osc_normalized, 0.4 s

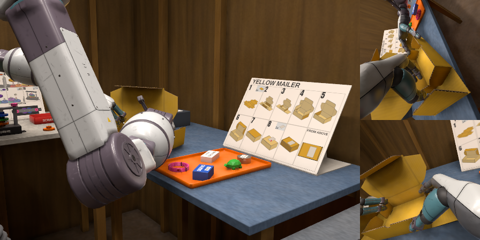R 602 -104 64, 24 83 -50, 97 -25 5, 106, tips 21 -2 155, 32 116 157, 4 132 154. L 638 113 82, 63 9 -77, -6 100 7, 39, tips 21 -29 154, 30 -88 154, 6 -88 154. Base. Camera -427 -907 362, 83 53 -19, 54 -84 0

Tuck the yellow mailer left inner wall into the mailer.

[0.000, 0.000, 0.000, 0.000, 0.000, 0.000, -0.83, -0.001, -0.023, -0.004, 0.000, 0.016, -0.005, 0.003, 0.008, -0.004, 0.006, 0.084, 0.073, -0.038, 0.189, 0.137, -0.18, -0.001, 0.087, 0.000, 0.000, -0.086, 0.000, 0.000, -0.088, 0.000, 0.000, 0.000, 0.000]
